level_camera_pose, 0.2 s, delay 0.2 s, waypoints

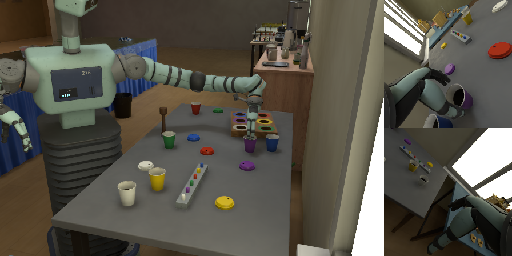R -474 360 841, 0 100 0, 88 0 -47, 81, tips 13 -10 103, 18 89 104, 3 90 105. L 234 499 1270, -1 100 0, 12 0 99, 63, tips 13 -2 105, 20 -76 105, 5 -78 105. Base. Camera 575, 0 35 94, 100 0 0
R382590460500600500588500453081t500500500i500500500m500500500 L559625567499600500512500599063t500500500i500500500m500500500 B500500500

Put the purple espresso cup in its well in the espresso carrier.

R382590460500600499588499453081 L559630567499600500512500599047t499493500i500508500m500510500
